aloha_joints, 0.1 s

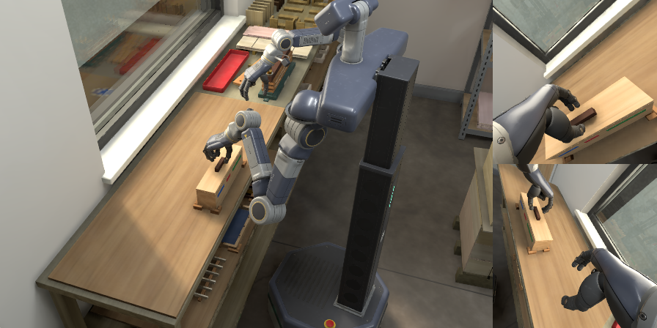R joints 63 89 -85 113 91 -57 0, 443 -150 1030, 1 1 -100, 65 76 1, 63, tips 15 8 124, 23 86 126, 6 86 125, -10 41 66, -21 39 59. L joints 54 28 -77 126 5 -100 40, 422 169 942, 2 0 -100, -99 -16 -2, 35, tips 15 -22 125, 24 -72 126, 6 -73 125, -10 -42 58, -22 -41 53. Torso joints 601. Base. Camera -362 1368 2117, 37 -67 -64, -88 -48 -2
[0.950, 0.488, -1.344, 2.194, 0.086, -1.745, 0.702, 0.37, 0.015, -0.022, 0.125, 0.024, -0.072, 0.126, 0.006, -0.073, 0.125, -0.010, -0.042, 0.058, -0.022, -0.041, 0.053, 1.103, 1.550, -1.492, 1.964, 1.583, -0.996, -0.008, 0.66, 0.015, 0.008, 0.124, 0.023, 0.086, 0.126, 0.006, 0.086, 0.125, -0.010, 0.041, 0.066, -0.021, 0.039, 0.059, 0.601, 0.000, 0.000, 0.000]

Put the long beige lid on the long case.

[0.798, 0.622, -1.151, 2.237, 0.216, -1.905, 0.738, 0.73, 0.015, -0.004, 0.125, 0.024, -0.089, 0.126, 0.006, -0.090, 0.125, -0.010, -0.041, 0.061, -0.022, -0.040, 0.056, 1.103, 1.549, -1.492, 1.964, 1.583, -0.996, -0.008, 0.66, 0.015, 0.008, 0.124, 0.023, 0.085, 0.126, 0.006, 0.085, 0.125, -0.010, 0.040, 0.065, -0.021, 0.039, 0.060, 0.601, 0.000, 0.000, 0.000]
